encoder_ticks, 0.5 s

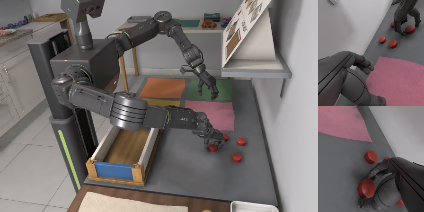R joints 97 32 -125 90 74 -24 32, 580 -95 12, 0 0 -100, 77 64 0, 40, tips 13 13 105, 20 67 106, 6 64 105, -8 34 56, -18 33 51. L joints 112 46 -123 110 73 -39 43, 540 140 122, 0 1 -100, -86 51 0, 56, tips 12 -5 104, 20 -73 105, 6 -74 105, -8 -34 55, -18 -33 50. Torso joints 645. Base. Camera 581 -908 713, -22 82 -52, 97 21 -7
3146,2414,625,3074,2892,1773,2411,40,13,13,105,20,67,106,6,64,105,-8,34,56,-18,33,51,3323,2577,651,3301,2877,1602,2540,56,12,-5,104,20,-73,105,6,-74,105,-8,-34,55,-18,-33,50,645,0,0,2048

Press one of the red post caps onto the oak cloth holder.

3146,2414,625,3074,2893,1773,2410,29,13,15,105,20,58,106,6,61,105,-8,33,55,-18,33,51,3323,2577,651,3301,2877,1602,2540,56,12,-5,104,20,-74,105,6,-74,105,-8,-34,55,-17,-33,50,645,0,0,2048
